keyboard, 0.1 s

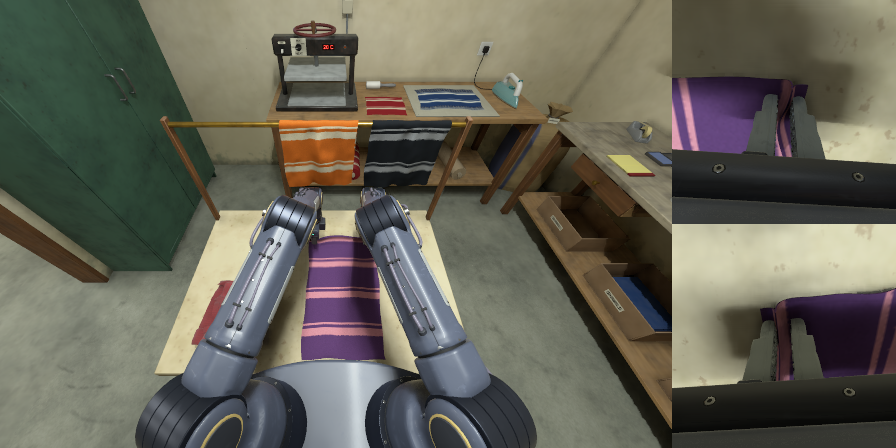R 117 785 578, 0 100 0, 0 0 -100, 11. L -83 785 579, -1 100 0, 0 0 100, 11. Base. Head 0 50. Camera 1599, 0 77 64, 100 0 0

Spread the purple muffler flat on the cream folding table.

R> s2 x6 L> s2 x5
